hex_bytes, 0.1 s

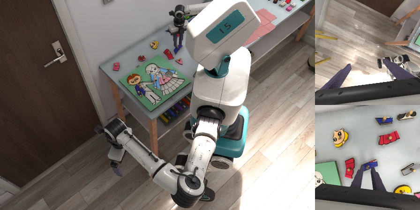R 109 1256 1301, 0 100 0, 91 0 41, 27. L -156 1038 410, 0 100 0, 28 0 96, 128. Base. Camera 1304, -2 84 54, 100 2 0

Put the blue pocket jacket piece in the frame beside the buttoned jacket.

803800841800800800C9B800800800800800800000800800800
